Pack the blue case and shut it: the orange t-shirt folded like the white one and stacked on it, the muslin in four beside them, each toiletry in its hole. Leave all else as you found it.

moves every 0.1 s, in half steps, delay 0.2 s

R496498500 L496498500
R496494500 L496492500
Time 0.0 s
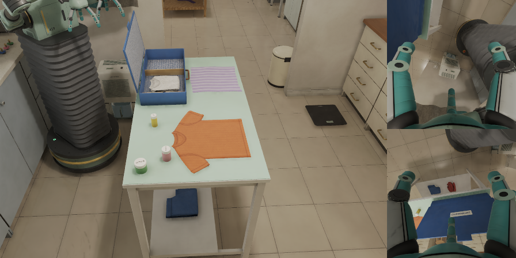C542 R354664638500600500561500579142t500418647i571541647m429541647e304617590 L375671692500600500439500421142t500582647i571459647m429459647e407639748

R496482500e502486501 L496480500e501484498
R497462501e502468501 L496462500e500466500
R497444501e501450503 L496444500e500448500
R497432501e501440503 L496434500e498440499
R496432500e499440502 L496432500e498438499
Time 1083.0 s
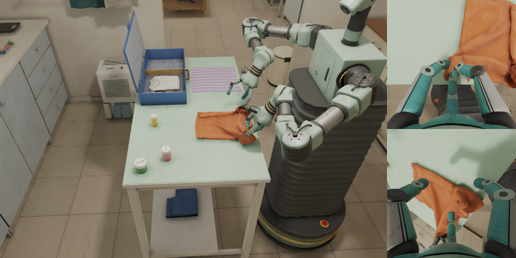C542 R555734571455588486588541476099t500443647i549528647m450529646e575674649 L560734507450587506448464577000t500508647i508495648m494500648e586684434

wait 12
R502496501
hold
hold
hold
R502494501
hold
hold
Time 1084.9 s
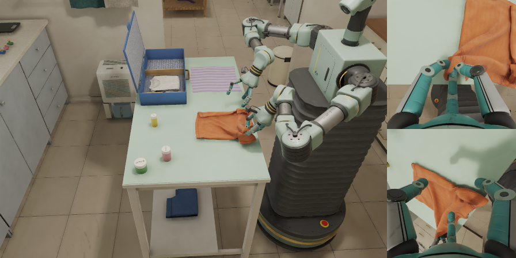C542 R555734572455588486588541476100t500442646i550529647m450529646e575674649 L560734507450587506448464577000t500508647i508495648m494500648e586684434

R504496500
R503494502
R505490503499500497500
R506484506500500496500
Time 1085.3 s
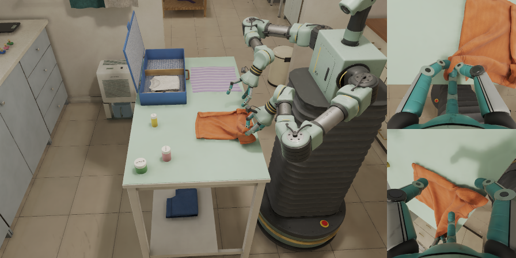C542 R555733572455588486588541476100t500442646i550529647m450529646e576673649 L560734507450587506448464577000t500508647i508495648m494500648e586684434

R507480507
R510474511501500494500
R511470512
R510466514503500495500
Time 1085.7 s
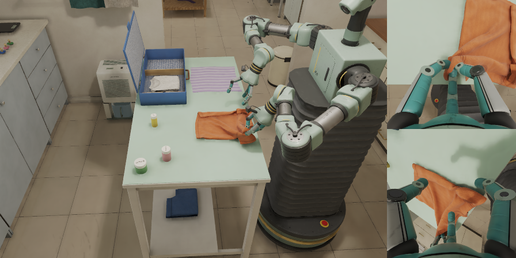C542 R556731573457589486589539476100t500442646i550529647m450529646e576672650 L560734507450587506448464577000t500508647i508495648m494500648e586684434

R510466514503500495500
R508464514
R505464515500500496500
R503464514501500494500
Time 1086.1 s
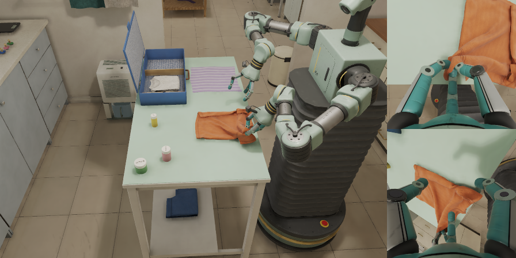C542 R557726575460591487590537477100t500442646i550529647m450529646e577667652 L560734507450587506448464577000t500508647i508495648m494500648e586684434

R500464514501500494500
R499464513503500492500
R499464513503500492500
R499464513503500492500
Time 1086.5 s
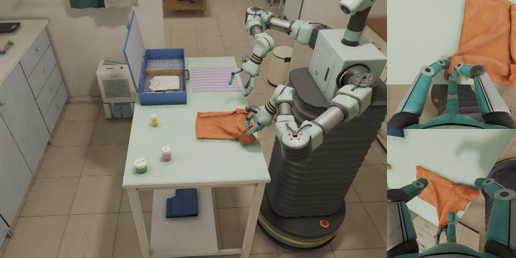C542 R557721577462592488591534477100t500442646i550529647m450529646e579662654 L560734507450587506448464577000t500508647i508495648m494500648e586684434

R499464513503500495500
R499464513503500495500
R499464513503500495500
R498466511501500494500
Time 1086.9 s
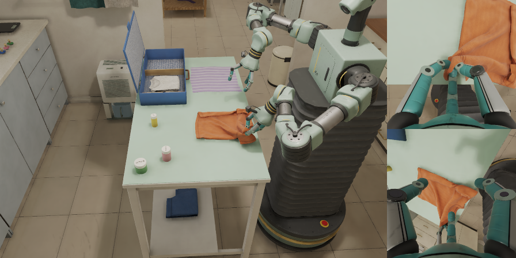C542 R557715580466593489592531477100t500442646i550529647m450529646e580657656 L560734507450587506448464577000t500508647i508495648m494500648e586684434

R498468511
R498470511500500496500
R499474509502500497500
R499480506
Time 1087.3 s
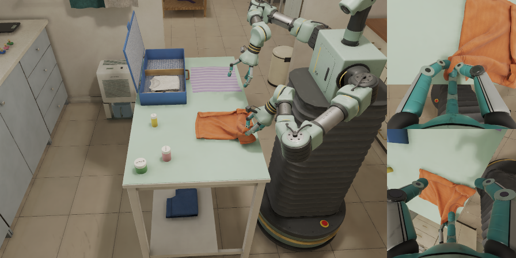C542 R556710582469594490593528478100t500442646i550529647m450529646e582653657 L560734507450587506448464577000t500508647i508495648m494500648e586684434

R501486503501500498500
hold
hold
hold
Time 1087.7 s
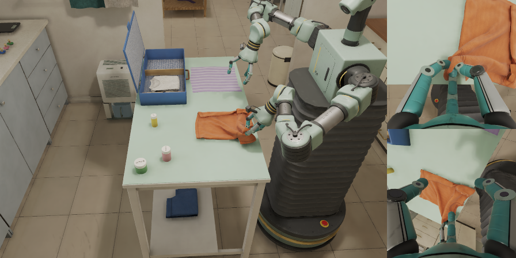C542 R556708583470595490594527478100t500442646i550529647m450529646e583650658 L560734507450587506448464577000t500508647i508495648m494500648e586684434

R505508492501502498500t500506500i496498500m505497500
R509520482501506494500t500513500i490494500m511494500
R512530472503508492500i490494500m511494500
R516536467502510489500i490494500m511494500
R518540464502510489500t500509500i490494500m510494500
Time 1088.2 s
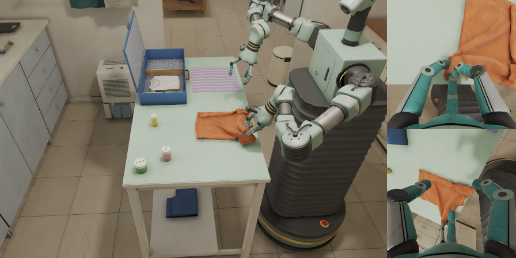C542 R557709581472596491594525477084t500451647i544525647m456525646e582650657 L560734508450587506448465577000t500508647i508495648m494500648e586684434

R519544462503512488500t500511500i490494500m510494500
R519548462503512488500t500511500i495497500m504497500
R518550459502514485500t500505500i495497500m504497500
R519554462502514485500i497498499
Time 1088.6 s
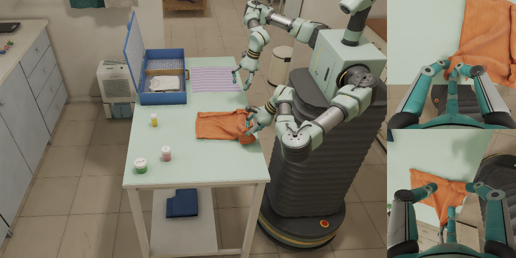C542 R559716576478597494594520471059t500463647i532519647m468519647e576652650 L560734507450587506448465577000t500508647i508495648m494500648e586684434

R518554464503516483500t500506498i490494497m510494497
R516556467503516483500t500503499i497498499m503499499
R514554471503516483500t500508498i491495497m508496497
R513554475502516485500t500497502i504502502m497502502
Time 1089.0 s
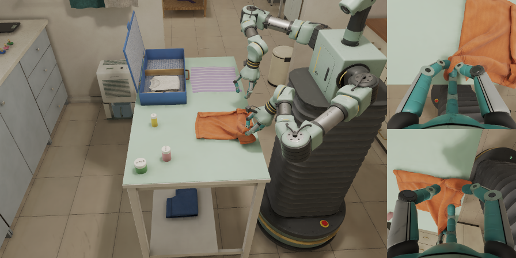C542 R562726570486599497592512464044t500469646i526515645m474515645e571655641 L560734507450587506448464577000t500508647i508495648m494500648e586684434

R512552481501514487500t500496502m496502502
R510550485501510491500
R509548489
R508544491
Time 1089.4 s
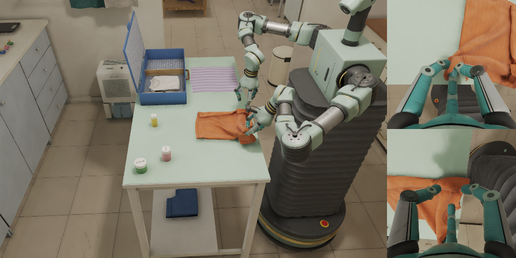C542 R564735566495600500590504456048t500468647i527515647m473516646e567661635 L560734507450587506448464577000t500508647i508495648m494500648e586684434

R507540493
R506536494
R505532496
R504528498
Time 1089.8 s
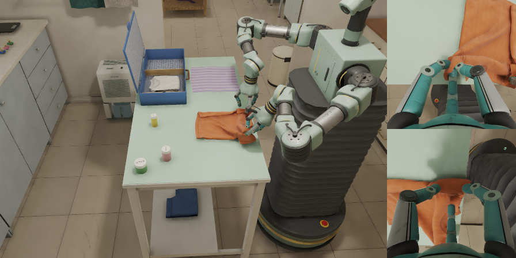C542 R565742564496600500589503455050t500467647i529516647m472516647e566667633 L560734507450587506448464577000t500508647i508495648m494500648e586684434

R504522498
R503514499500500500500
hold
hold
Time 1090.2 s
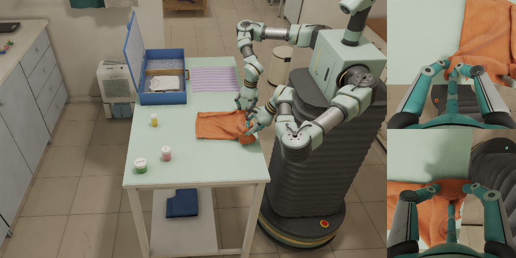C542 R565747563496600500589503455050t500467647i529516647m472516647e566671632 L560734507450587506448464577000t500508647i508495648m494500648e586684434

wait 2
Rt500506500i495497500m505498500
hold
Rt500506500i495497500m505497500
Rt500506500i495497500m505497500
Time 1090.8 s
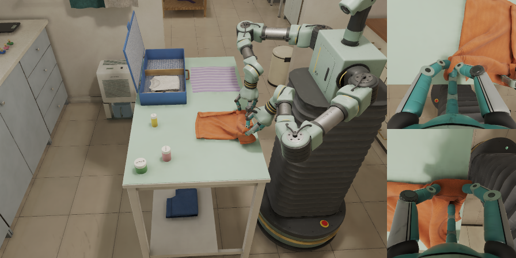C542 R565748563496600500589503455048t500468647i528516647m472516647e566672631 L560734507450587506448464577000t500508647i508495648m494500648e586684434

Rt500506500i495497500m504497500
Rt500506500i495497500m505497500
Rt500506500i495497500m505497500
Rt500506500i495497500m505497500
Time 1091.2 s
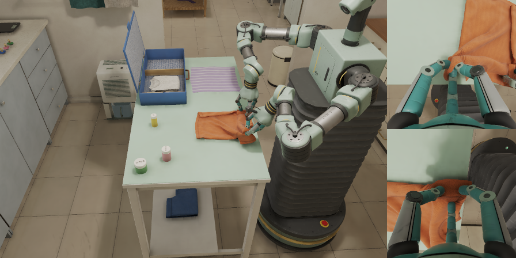C542 R565748563496600500589503455033t500477647i521512647m479512647e566672632 L560734507450587506448464577000t500508647i508495648m494500648e586684434

Rt500506500i495497500m505497500
Rt500506500i494497500m505497500
Rt500506499i494497499m505497499
Rt500506499i494497499m505497499
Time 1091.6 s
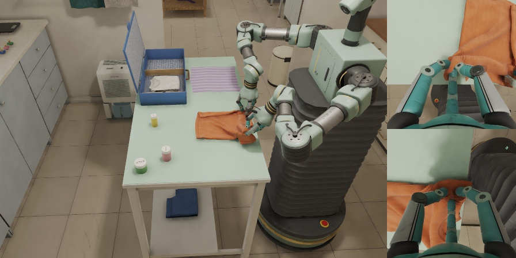C542 R565748563496600500589503455019t500484647i516509647m484509647e566672632 L560734507450587506448464577000t500508647i508495648m494500648e586684434

Rt500506500i495497500m505497500
Rt500505500i496498500
Rt500505500i495497500m504498500
Rt500506499i494497499m505497499
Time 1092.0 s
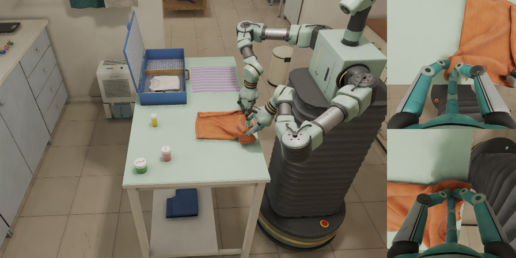C542 R565748563496600500589503455005t500491647i509505647m490506647e566672632 L560734507450587506448464577000t500508647i508495648m494500648e586684434

Rt500507499i494496499m506496499
Rt500503499i493495499m506496499
Rt500506497i494495497m505496497
Rt500511495i489493493m510493494
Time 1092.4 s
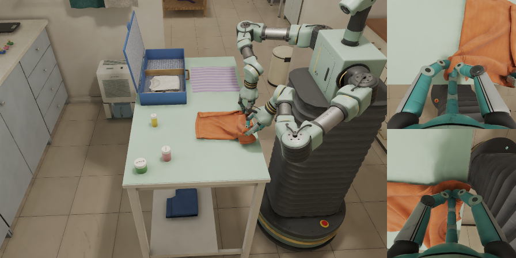C542 R565748563496600500589503455002t500493649i507505649m491506648e566672632 L560734507450587506448464577000t500508647i508495648m494500648e586684434

Rt500513494i486492491m513492492
hold
Ri487491491
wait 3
R502490501
R502482504
R502474504
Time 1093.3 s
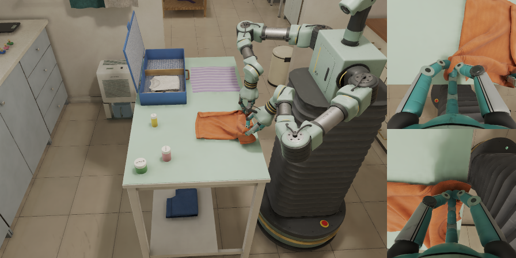C542 R565748563496600500589503455000t500496648i505505649m494505648e566672632 L560734507450587506448464577000t500508647i508495648m494500648e586684434

R501472506
R502472504
R501474506
R502482504
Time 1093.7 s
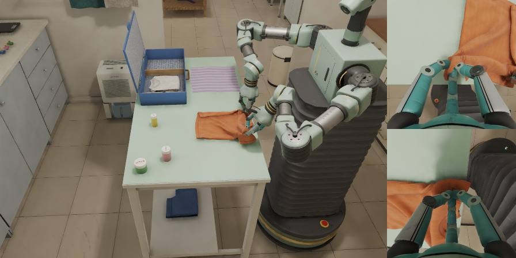C542 R565745564496600500589503455000t500496648i505505649m493505648e566669632 L560734507450587506448464577000t500508647i508495648m494500648e586684434

R502488501t500500499i498497498m502498499
hold
hold
Rt500504498i495496497m504497498
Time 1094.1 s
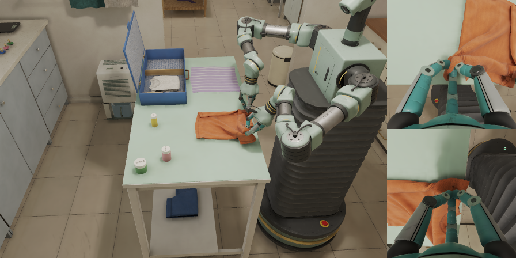C542 R565742565496600500589503455000t500495648i506505649m493505648e566667633 L560734507450587506448464577000t500508647i508495648m494500648e586684434

Rm505497497
hold
Rt500504498
hold
hold
Ri494496497
Rt500504498
hold
hold
hold
hold
hold
Ri495496497
hold
Ri495497497
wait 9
Rt500503497
hold
Rt500504497i494496496m506497496
Rt500505498m507496497
R502494501t500505498m506497497
R501488506499500502500
R500480507
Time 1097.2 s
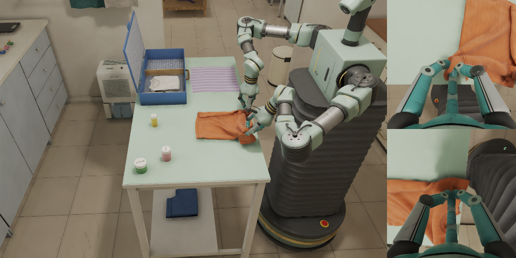C542 R565742564496600500589503455000t500493647i506504648m493504647e566667633 L560734507450587506448464577000t500508647i508495648m494500648e586684434

R498472511500500504500
R496470514500500507500
R496470518499498509500
R492472524499496509500
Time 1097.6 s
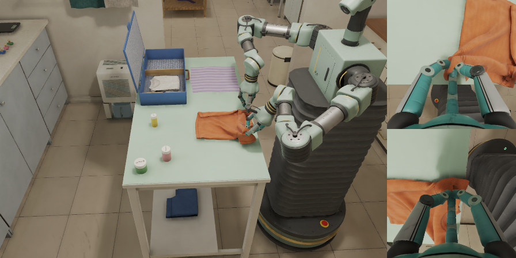C542 R565739565495600500589504455000t500493647i506504648m493504648e567665634 L560734507450587506448464577000t500508647i508495648m494500648e586684434

R492474528498494511500
R490476531500492512500
R488478535500492512500
R487482536500492512500i494497496
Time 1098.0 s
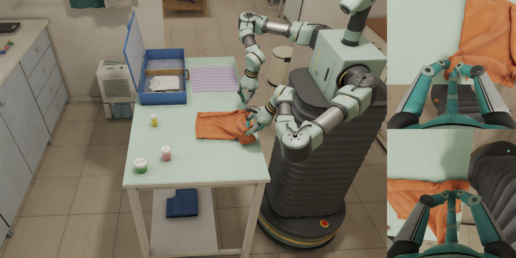C542 R563735569491600499589508456000t500493647i506504648m493504648e568662638 L560734507450587506448464577000t500508647i508495648m494500648e586684434

R488484538500494512500
R489488536498494511500
R490492531499496509500
R493494526500496507500
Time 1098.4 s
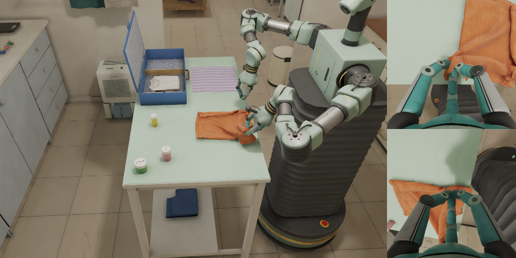C542 R561732574484599498591514460000t500493647i506504648m493504648e572661644 L560734507450587506448464577000t500508647i508495648m494500648e586684434

Rt500504498
R499498509
R501498503m505498497
hold
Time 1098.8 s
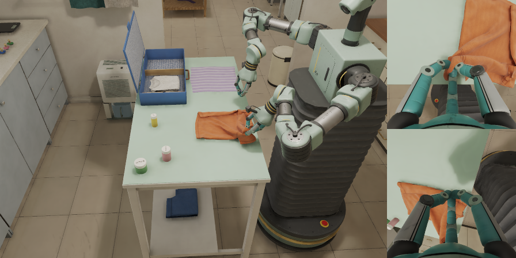C542 R559731579480598497591518462000t500493647i506505647m493504648e575661649 L560734507450587506448464577000t500508647i508495648m494500648e586684434

hold
Ri494497497
hold
R501498498
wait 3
R504498493498500499500t500501498i496498497m504499497
R506498490499502497500t500488500i508505500m492505500
R508500484500502496500t500473501i524514501m477514501
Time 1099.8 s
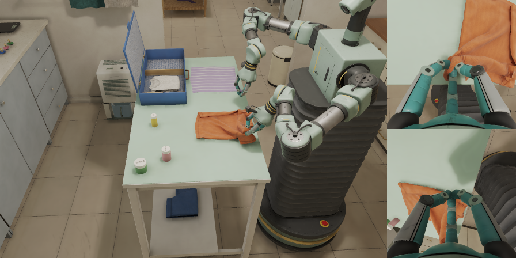C542 R558731579479598498591518462000t500494647i506505648m493504647e575661649 L560734507450587506448464577000t500508647i508495648m494500648e586684434

R510500480501504494500t500465500i530518500m471518500
R512500477500504493500t500475499
R513500475501504491500t500488499i512507499m487507499
R513502475501504491500i505502499
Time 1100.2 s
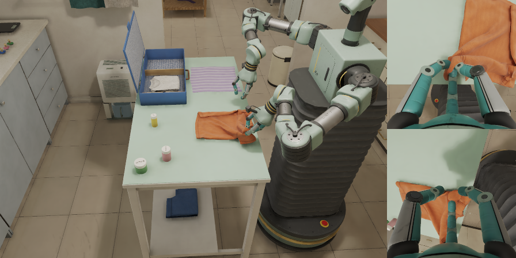C542 R559732577482598498591516461044t500469648i525516648m476515648e574661647 L560734507450587506448464577000t500508647i508495648m494500648e586684434

R512502472501504491500m498500500
R512502472501504491500t500501500
R514502471501504491500i500499500
R512502472501506491500m501499500
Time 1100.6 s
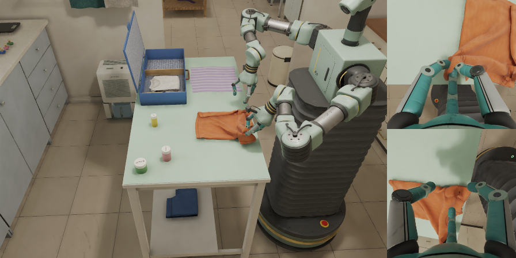C542 R561732573486599499590512459070t500457647i537522647m463522647e571660643 L560734507450587506448464577000t500508647i508495648m494500648e586684434

R514502473501506491500
R513502475501504491500
R512502477500504493500
R510500480500502493500
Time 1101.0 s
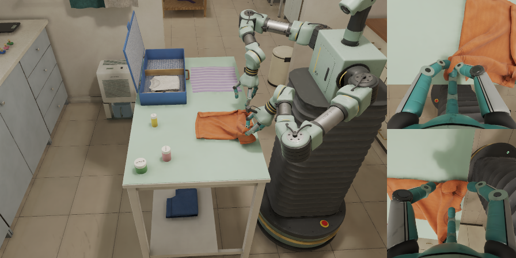C542 R563733568492600499590507457069t500457647i537521647m464521647e568660637 L560734507450587506448464577000t500508647i508495648m494500648e586684434

R508500484500502496500
R506498490
hold
hold
